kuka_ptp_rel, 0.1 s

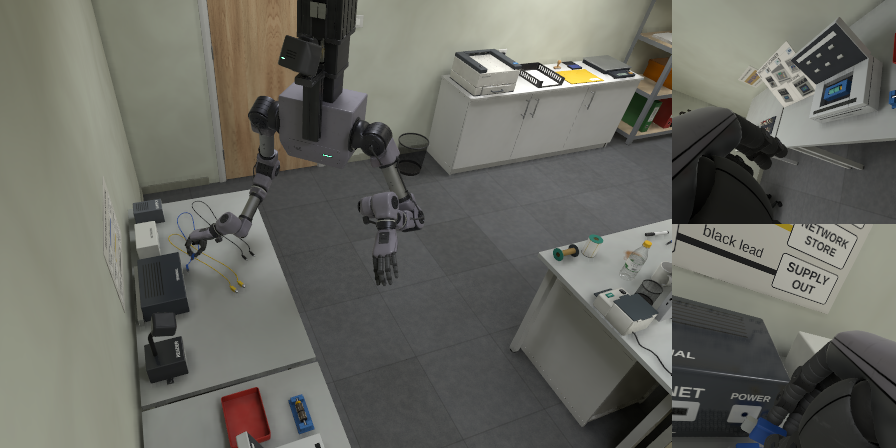R joints -23 8 87 -55 -54 117, 320 -441 88, 32 -20 -93, 19 -95 26, 5, tips 15 38 123, 21 58 125, 5 58 125, -12 43 55, -28 40 51. L joints -2 32 142 4 -95 7, 416 401 427, 14 41 -90, -99 3 -14, 96, tips 15 12 123, 26 -105 124, 5 -106 125, -16 -106 122, -40 -102 103. Torso joints 602. Base. Camera 1500 560 1535, -73 -23 -65, -35 93 6

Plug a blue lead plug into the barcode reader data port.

R: PTP_REL {A1 1.39, A2 -0.62, A3 0.64, A4 1.51, A5 -3.48, A6 0.42}
R: GRIP(0.0)
L: PTP_REL {A1 0.06, A2 -0.01, A3 -0.03, A4 0.01, A5 0.00, A6 -0.02}
